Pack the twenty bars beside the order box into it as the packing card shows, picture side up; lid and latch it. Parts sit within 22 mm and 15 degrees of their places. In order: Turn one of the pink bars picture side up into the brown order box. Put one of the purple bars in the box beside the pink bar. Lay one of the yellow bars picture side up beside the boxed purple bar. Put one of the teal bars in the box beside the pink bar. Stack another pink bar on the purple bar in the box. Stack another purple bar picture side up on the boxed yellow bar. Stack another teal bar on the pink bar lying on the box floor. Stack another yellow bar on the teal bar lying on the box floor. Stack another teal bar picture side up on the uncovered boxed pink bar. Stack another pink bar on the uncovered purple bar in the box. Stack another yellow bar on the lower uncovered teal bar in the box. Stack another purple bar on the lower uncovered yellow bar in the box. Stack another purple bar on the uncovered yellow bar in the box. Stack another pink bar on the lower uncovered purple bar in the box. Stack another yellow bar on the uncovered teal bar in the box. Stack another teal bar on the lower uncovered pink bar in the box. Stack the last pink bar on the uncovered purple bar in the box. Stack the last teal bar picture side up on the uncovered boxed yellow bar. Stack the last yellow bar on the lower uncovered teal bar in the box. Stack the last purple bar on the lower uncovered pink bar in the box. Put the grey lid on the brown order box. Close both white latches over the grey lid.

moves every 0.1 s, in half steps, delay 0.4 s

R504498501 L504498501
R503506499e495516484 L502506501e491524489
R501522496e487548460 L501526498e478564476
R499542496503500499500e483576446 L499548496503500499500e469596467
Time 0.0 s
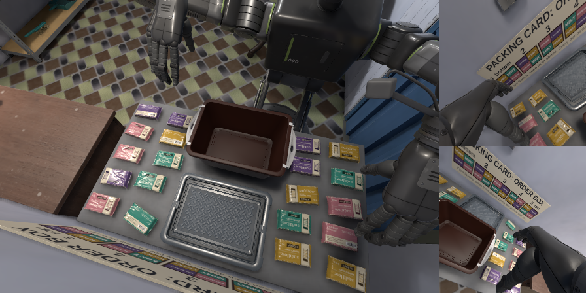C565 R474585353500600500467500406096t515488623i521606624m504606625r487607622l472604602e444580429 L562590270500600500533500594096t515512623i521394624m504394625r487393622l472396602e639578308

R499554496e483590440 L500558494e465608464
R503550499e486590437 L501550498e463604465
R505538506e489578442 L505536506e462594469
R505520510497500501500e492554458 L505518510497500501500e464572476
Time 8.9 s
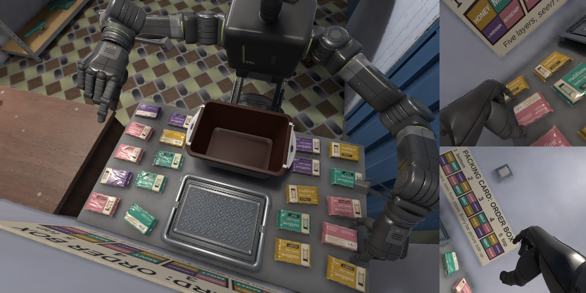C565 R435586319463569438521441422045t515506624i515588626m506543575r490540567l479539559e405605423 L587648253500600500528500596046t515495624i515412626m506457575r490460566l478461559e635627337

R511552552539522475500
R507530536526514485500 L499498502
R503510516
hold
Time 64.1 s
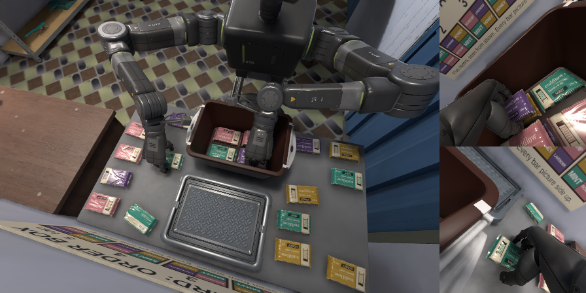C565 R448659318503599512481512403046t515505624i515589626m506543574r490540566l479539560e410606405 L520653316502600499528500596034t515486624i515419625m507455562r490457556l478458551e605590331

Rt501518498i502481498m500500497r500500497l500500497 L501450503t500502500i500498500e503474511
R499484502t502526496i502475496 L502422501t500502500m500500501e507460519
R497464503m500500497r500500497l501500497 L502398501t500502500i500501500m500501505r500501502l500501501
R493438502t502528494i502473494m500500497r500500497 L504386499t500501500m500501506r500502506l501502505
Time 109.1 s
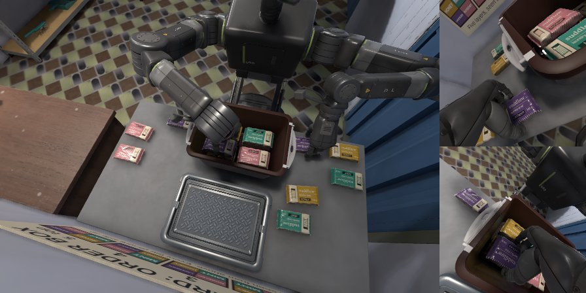C565 R495639322493597475525526593035t515512624i515579625m506545563r490543556l478542551e449591369 L572658330502599514518486597046t515495624i515412625m507457574r490460566l478461559e655608355

hold
hold
Rt501514499i501486499 Lt500495500i500506500
R499494502t501500500i500499500 L499500502t500489500i500511500
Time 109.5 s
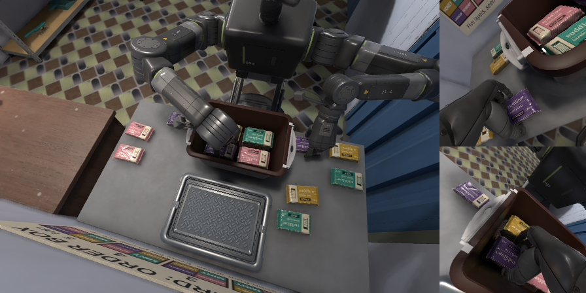C565 R495645322493597475525526593035t515512624i515579625m506545563r490543556l478542551e448594369 L572659330502599513518486597046t515495624i515412625m507457574r490460566l478461559e655609355

Rt500499500i500501500 L499502502t500489500i500512500
R499490504t500498500i500501500 Lt500496500i500505500
R499474504t499498500i500501500 L499502504t501493499i501509499r500500499
R499452502501502498500i500502500m500499502r500499501l500499501 L499500504t501483498i502518497m500500497r500500497l501500497
R497424501501504498500t499500500m500499505r500499502 L501484503t502474496i503526495
R491406501501510498500t500501500m500498507r500498506l501498505e513460511 L504464501m500500497r500500497
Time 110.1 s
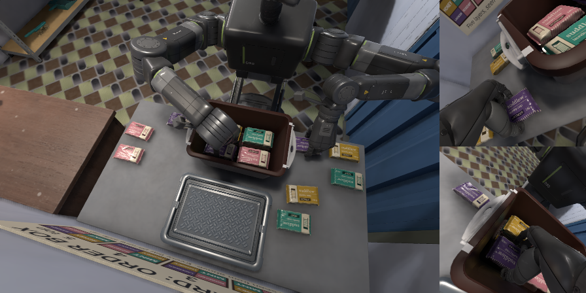C565 R495645322493597475525526593038t516511625i515581625m506545563r490543556l478542551e448594369 L572660330502599513518487597037t515489625i515418625m507457574r490460566l478461559e655609355

R473416504501526496500m500499507r500499504l501499504e498464518 L506438500t501473495i502527494m500500497r500500497l501500498e501482504
R456440505502544492500m500500506r500499506l501499506e475478526 L511422499t502473495m500500497l501499498e501478511
R438472503506562489500r500499505e454502527 L511416499m500500497r500500497l500500498e501478509
R430478501506572489500r500498503l500499503e442504536 L510406495m500500497l500500498
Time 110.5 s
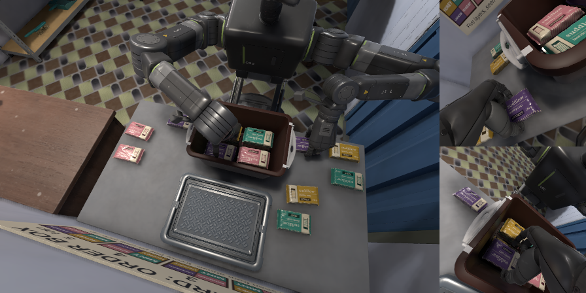C565 R495636322494597476527525593040t515509625i515583625m506544565r490542557l478541551e449591369 L572659330502599514518486597035t515488624i516420625m507457571r490460563l479461557e655609355

R427486504508576488500m500500501r500500502e439508539 L511408499501500498500m500500497r500499497l500500498
R427486504508576488500r500500501l500500501e439508546 L508410501
R425488504506576487500e440506550 L496412501m500499497r500499498l500499498
R425488504506576487500 L478416503500502500500
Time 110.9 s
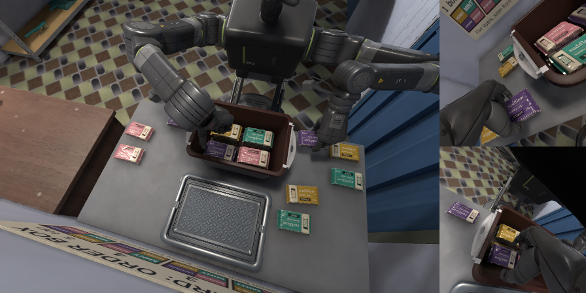C565 R487623322492598479552522582039t515510625i515583625m506543573r490541564l479539558e444586374 L574645329502599513518486597034t515488624i515420625m507456568r490460560l479460555e656605358

R423492505506578489500 L451434508
R425494505506576489500 L431454512500502500500t501473495m500499499r500499499l500499499
R425498505505576491500e451506568 L418476514500502500500
R423502505502578492500e454504571 L414490514500504500500
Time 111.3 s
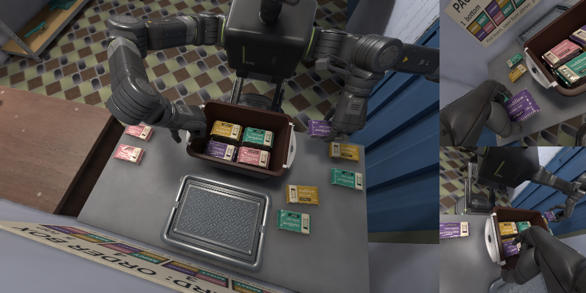C565 R472621323492599489589512544039t515510625i515583625m506543574r490540566l478539559e432587384 L576627329503599514518486597035t515488624i515420625m507456564r490459557l479460552e654598358

R427504506502578494500e459506571 L414498514500504500500
R427510506502578494500e463508570 L414500514500504500500
R427514504499578496500 L414498514
R427518504499578497500 L414500514499504502500
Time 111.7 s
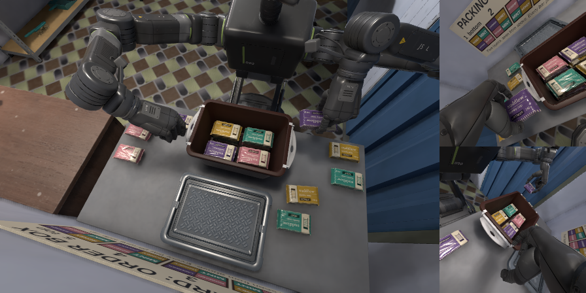C565 R457620324496600497600504491039t515510625i515583625m506543574r490540566l478539559e420589396 L563618330503599514519486597035t515488624i515420625m507455562r490458556l478459551e643588351

R427520504501578498500 L414500514e418470480
R427522506500578500500 L415500515499504502500
R429524507500578500500 L415498515
R429526505500580500500 L414498514499504502500
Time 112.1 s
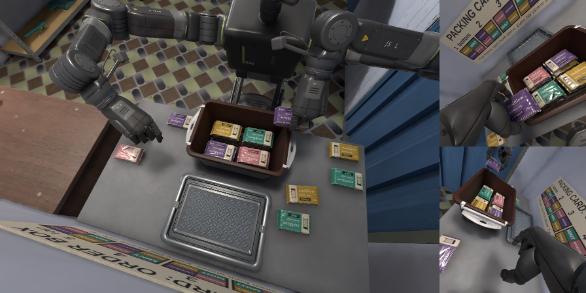C565 R442623324499600500581501441039t515510625i515583625m506543574r490540566l478539559e413591411 L545618333504599514522486597035t515488624i515420625m507455562r490458556l478458551e627581344

R432526503500576500500e488522524 L415500515
R434530504499574502500 L416500513499504502500
R444548505499562502500 L420500514
R457564503499550502500 L424498514500504500500
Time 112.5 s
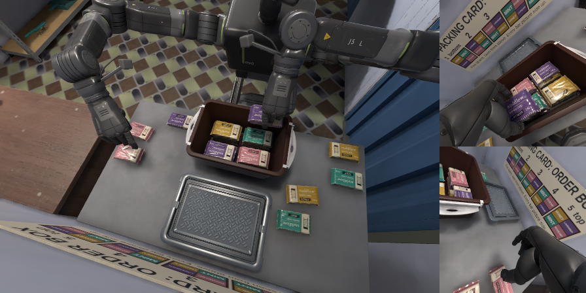C565 R426628325500600500537500407039t515510625i515583625m506543574r490540566l478539559e408593423 L527618336504599514524486596035t515488624i515420625m507455562r490458556l478458551e610575340

R477566501500530500500 L440498510e439494508
R491556501 L458498508e460494508
R499534502 L480498504
hold
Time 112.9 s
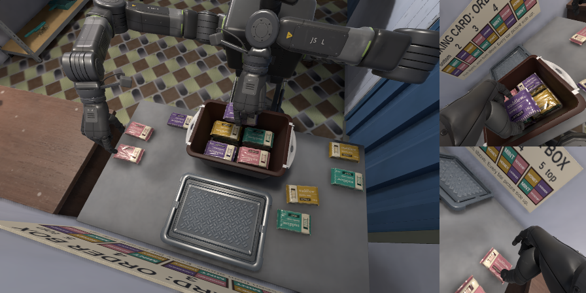C565 R413635326500600500488500401039t515510625i515583625m506543574r490540566l478539559e406597427 L510619338504599513527486595035t515488624i515420625m507455562r490458556l478458551e593573339

hold
hold
hold
hold
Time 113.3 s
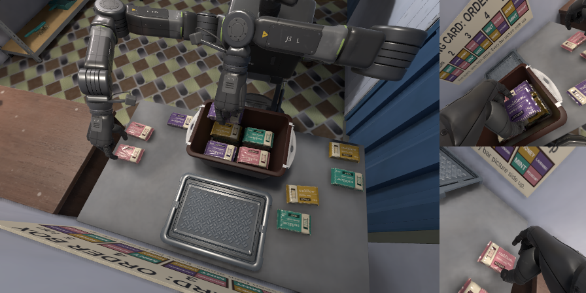C565 R409647326500600500475500403039t515510625i515583625m506543574r490540566l478539560e405600428 L500619340504599514528486595035t515488624i515420625m507455562r490458556l478458551e583572340

hold
R506496502500502500500 L506496502
R506496500
hold
R502496501
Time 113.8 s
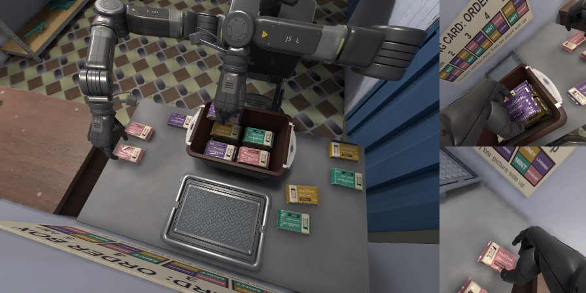C565 R409647326500600500475500403039t515510625i515583625m506543574r490540566l478539560e405601428 L500619340504599514528486595035t515488624i515420625m507455562r490458556l478458551e583572340

hold
hold
R505510504t500496500i500505500 L501514503
R507526504499498502500 L501532503
R508540502t500496500 L501556503
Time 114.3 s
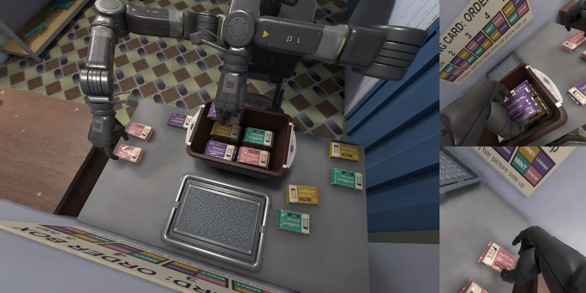C565 R409647326500600500474500403039t515510625i515583625m506543574r490540566l478539560e405600428 L500619340504599514528486595035t515488624i515420625m507455562r490458556l478458551e583572340

R504540501 L502568501t500473495r499499500
R504536501 L504568501
R501528503 L504556501e495520488
R501514503 L503540503
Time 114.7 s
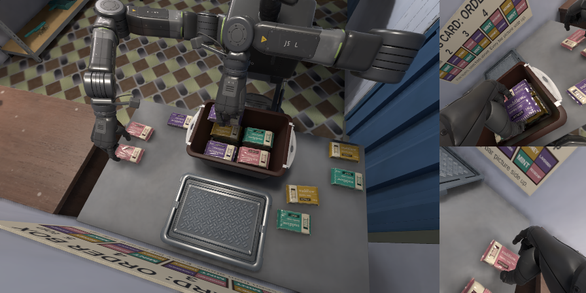C565 R410651326500600500475500403044t515507625i515588625m506543574r490540566l478539560e405601428 L500623340504599513528486595035t515488624i515420625m507455562r490458556l478458551e583573340

L503530503
L501516503
L502504501
hold
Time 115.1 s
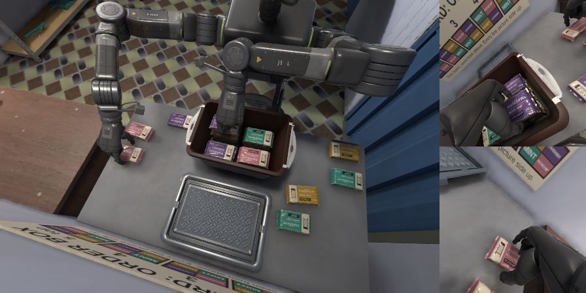C565 R410658326500600500475500403046t515505625i515588625m506543574r490540566l478539560e405604428 L500636340504599514528486595035t513488624i515420625m507455562r490457556l478458551e582579336

hold
R504498501t500505500i500494500 Lt501486499i502514499
R504500501t500510500i500489500 L502496501t501500500i500501500
Rt500511500i500488500 L502494501t500501500i500499500
R502500501t500509500i500501500 L502490501t500501500i500499500
Rt501507499i501492499m500500499r500500499l501500499 L502472501t500501500i500499500
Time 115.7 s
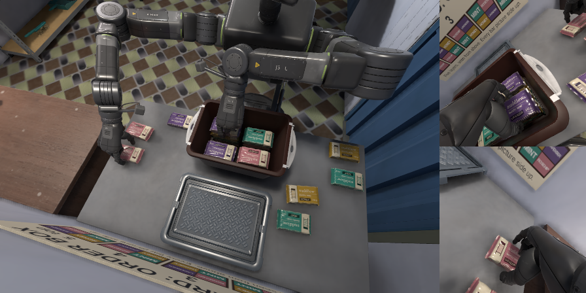C565 R410658326500600500475500403046t515505625i515588625m506543574r490540566l478539560e404604428 L500640340504599514528486595035t513488624i515420625m507455562r490457556l478458551e582580335

R501496503t501516498i502481497m500500497r500500497l501500497 L506452502t500502500i500498500
R501476503t502522496i503472495 L517426499498500499500i500499500m500501502r500501502l500501501
R504450501m500500497r500500497l501500497 L535412496t501500500m500502507l500501504
R513420500t502527495i503473494m500500497r500500497 L568428490m500502507r500502506l500501503e567474513
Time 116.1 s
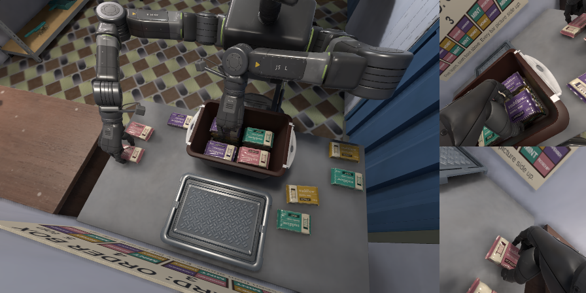C565 R410659326500600500475500403036t515512625i514582626m506543574r490540566l478539560e404604428 L500639340504599514528486595038t514489624i515418625m507455562r490457556l478458551e582580336

R525404500m500500497l501501498 L597460487500498500500m500501507r500501504l501501505
R544404499m500500497r500500497l500500498 L614486484m500500505l501500503
R562412497 L617496483497498501500r500500502l500499503
R581430496m500500497r500501497l500500498 L615498482497498501500m500499502r500500502l500500502
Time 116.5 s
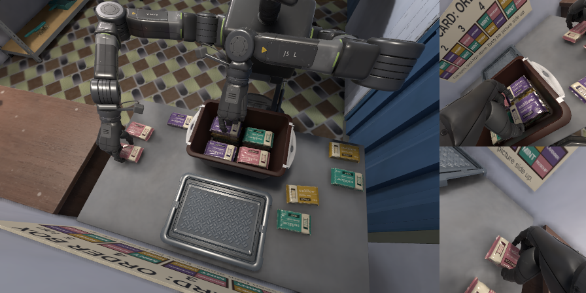C565 R410657326500600500475500403034t515512625i515579625m506543571r490540563l479539557e405603428 L502629339504599513528486595040t514491624i515417625m507455564r490458557l478459552e586575338

R591442497500502500500 L615498482498498499500r500500502e611528521
R597452497m500500497l500501498 L617498483498498499500r500500502e612532529
R597454497 L615498482498498499500r500500502l501500501e607540534
R600456496m500501498r499501499l500501499 L615498482498498499500e604546542
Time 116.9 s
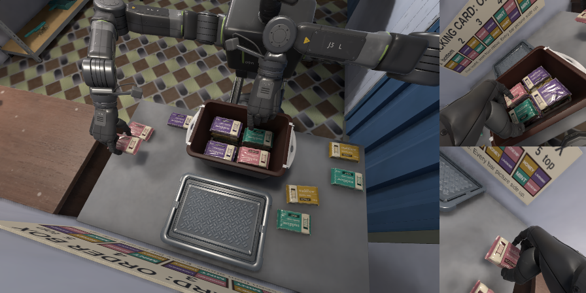C565 R418637326500600500475500403034t515512625i515579625m506544567r490540559l479539554e406597426 L524621336503599512527488596039t515490624i515417625m507457573r490459562l478460557e607576339

R600456496e534450458 L615500482498498499500l501501501e602552549
R600454496e541446458 L614502484r500501501
R599454498500502500500r500501499l500501499 L614510484498498499500
R601462499e542466448 L612524483
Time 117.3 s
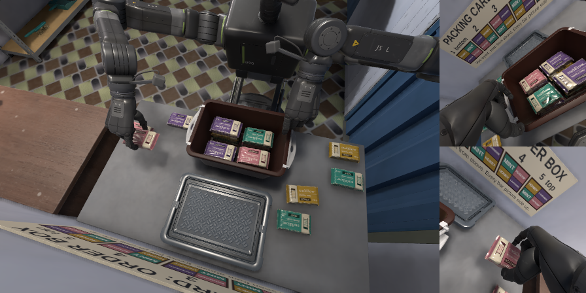C565 R434628325499600500474499403034t515512625i515579625m506544564r490541557l479540552e410590420 L544621332503599510525489596039t515490624i515417625m507456574r490459565l478460558e630583344

R602466497e543474444 L607536481500498500500
R602478497 L597550485500498500500
R604488497 L592562487
R602504497 L583572489
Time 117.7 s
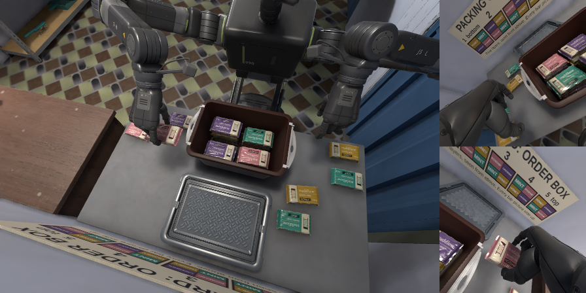C565 R457619324499600500473500404035t515512625i515579625m506545563r490542556l478541551e418580412 L570622328502600509524490597039t515490624i515417625m507456574r490460566l479461560e651595355

R595516497e558474451 L573576490
R576522497 L557568493
R552518500 L541550496498500499500
R525512502 L521526500
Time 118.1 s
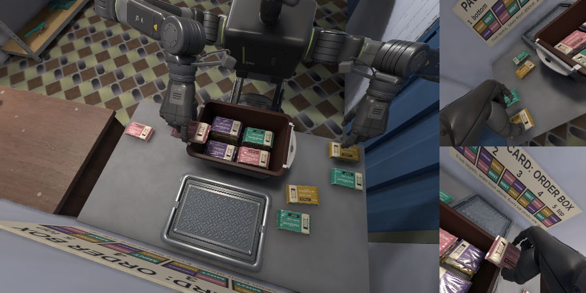C565 R478614323499600500473500404035t515512625i515579625m506545563r490542556l478542550e427574401 L591633324502600509523491597039t515490624i515417625m507456574r490460566l479461560e665611370

hold
R499498504 L497498501
hold
hold
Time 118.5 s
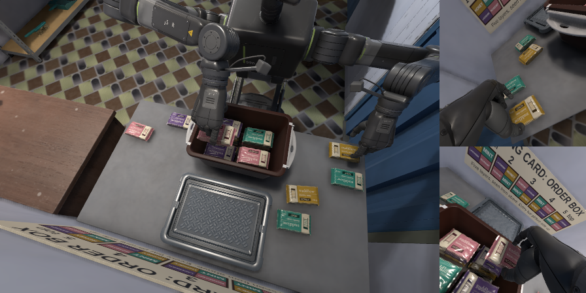C565 R494618322499600500473500404035t515512625i515579625m506545563r490542556l478542550e437570393 L604647322502600509523491597039t515490624i515417625m507456574r490460566l479461560e670620384

hold
hold
R495498503 L495496503
hold
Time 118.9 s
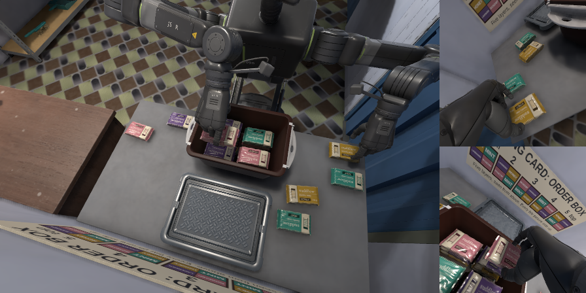C565 R495619322499600500473500404035t515512625i515579625m506545563r490542556l478542550e437570393 L604648322502600509523491597039t515490624i515417625m507456574r490460566l479461560e671621385

hold
L499496502
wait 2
R499520502501502503500 L497512503t500504500i500495500
R499548502 L497526503
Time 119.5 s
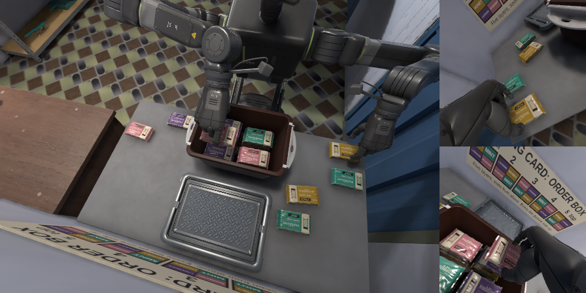C565 R495619322499600500473500404035t515512625i515579625m506545563r490542556l478542550e437570393 L604648322502600509523491597039t515490624i515417625m507456574r490460566l479461560e671621385

R500574500501500503500e500520479 L497538503
R500582500e498524479 L497540501
R499570504e498524480 L499536504
R499548504e499518485 L499528504
R499522504 L499514504
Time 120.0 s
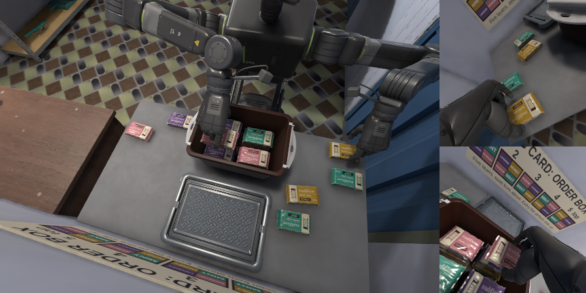C565 R495626322498600501472500404035t515512625i515579625m506545563r490542556l478542550e437571391 L604651322502600509523491597044t515494625i515413625m507456574r490460566l479461560e671621386

hold
hold
hold
Rt501521497i502480497r500501500 Lt500497500i500503500
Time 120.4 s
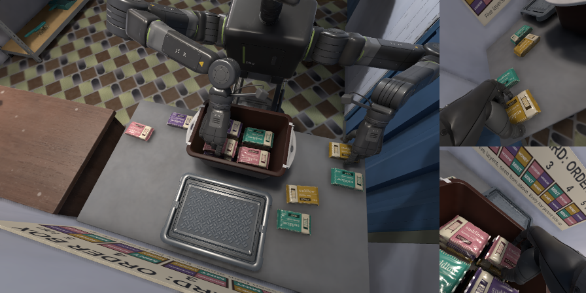C565 R495639322498600501473500404035t515512625i515579625m506545563r490542556l478542550e436576388 L604659322502600509523491597045t514494624i515412625m507456574r490460566l479461560e671623388

R497496501t500507499i500493499r500501500 L499500502t500492500i500509500
R497494501t500499500i500501500r500499500 Lt500488500i500512500
R499490502t500499500i500501500r500499500 L499500502t500490500i500506500
R499472502t500498500i500501500 L499500502t501496500i501505500r500500499
R497450503t500498500i500502500 L499496502t502486498i502515498m500500497r500500497l500500498
R481426508t500499500m500499505r500499502l500500503 L499474502t502477496i503525495
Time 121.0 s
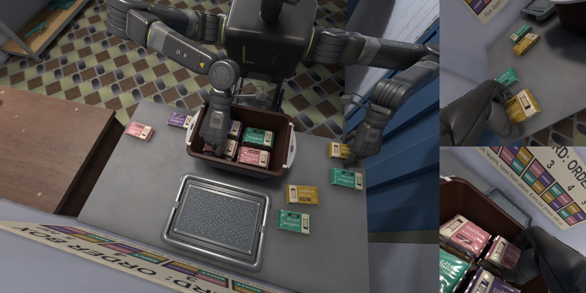C565 R495639322498600501473500404035t515512625i515580625m506545563r490543556l478542550e436576387 L604659322502600509523491597043t515493624i515414625m507456574r490460566l479461560e671622388

R459414516503502499500m500500506r500499506l500499503e480478544 L496448501500502500500t501476496m500500497r500500497l501500497
R428434528503504499500t500501500m500500506r500499505l501498506e458492560 L484426503497516501500t501473495i502528494m500500497r500500497
R404464537503504499500m500500506l500499503e439514567 L471420505497532501500m500500497r500500497l501499497
R389490540503504499500m500499505r500500502l501498503e429532572 L453430508499552502500m500500497r500500497
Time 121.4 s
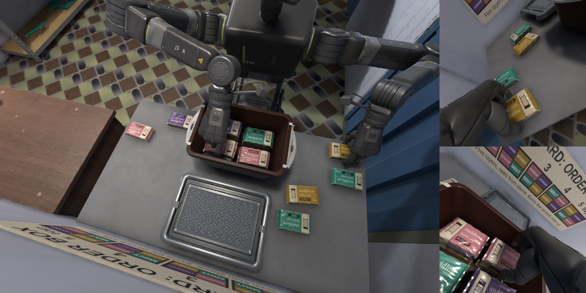C565 R495634322498600501473500404039t515510625i515582625m506545563r490542556l478542550e436575389 L604659322502600509523491597035t515488625i515419625m507456573r490460565l479461559e671622388

R387494540501504498500r500500502l501499503e434534576 L443440507499566504500
R386500541503506499500m500500502r500500502e436544576 L438448510499576504500m500500497r500499497l500500498
R388498542503506499500r500500502e439560567 L436446511496578505500
R388502542503506499500r500500502l500500501 L434448510496580505500m500500497l500500498
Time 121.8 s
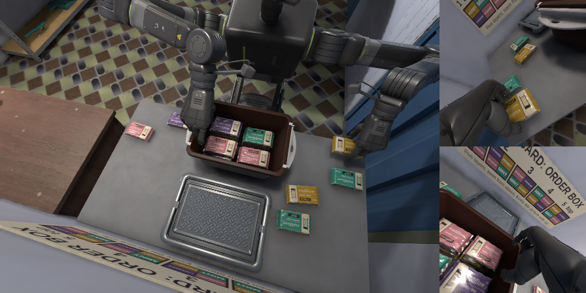C565 R482622326498600502471502404039t515510625i515583625m506544570r490541561l478540556e428574400 L601647323502600508533492594034t515487624i514420625m507456569r490460561l479461556e670621384

R389506540r500500502 L434446509498580506500
R391516541503504499500 L434450510499580504500m500499498r500499499l500499499e461454439
R393528539 L434452510497580503500
R400548537500504500500 L436456511497580503500
